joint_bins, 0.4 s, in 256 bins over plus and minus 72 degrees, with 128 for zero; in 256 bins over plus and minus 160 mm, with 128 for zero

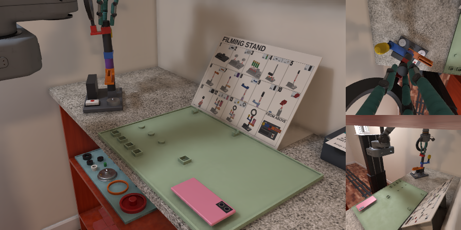R joints 5 -48 32 88 -4 65 154, 486 322 1206, -7 20 -98, 70 -69 -19, 32. Torso joints 979. Camera -2 -810 1386, 52 74 -43, 82 -57 -1

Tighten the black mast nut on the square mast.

127 129 128 127 127 130 128 93 128
